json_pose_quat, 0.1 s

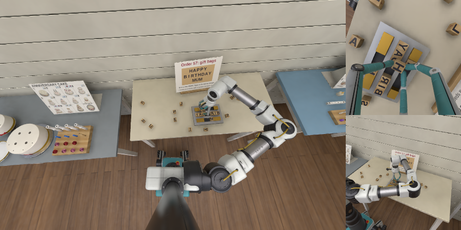R 494 -240 64, 5 1 -100, 100 7 5, 23, tips 0 -34 200, 9 5 201, -8 6 200. Base. Camera 112 -9 923, 36 1 -93, 1 -100 -1
{"arm": {"position": [0.494, -0.240, 0.064], "rotation": [0.014, 0.683, 0.730, 0.023], "gripper": 0.023, "thumb": [0.000, -0.034, 0.200], "index": [0.009, 0.005, 0.201], "middle": [-0.008, 0.006, 0.200]}, "base": [0.000, 0.000, 0.000]}

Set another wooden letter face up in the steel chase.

{"arm": {"position": [0.485, -0.264, 0.061], "rotation": [0.014, 0.670, 0.742, 0.021], "gripper": 0.009, "thumb": [0.000, -0.028, 0.199], "index": [0.008, 0.001, 0.200], "middle": [-0.006, 0.001, 0.199]}}
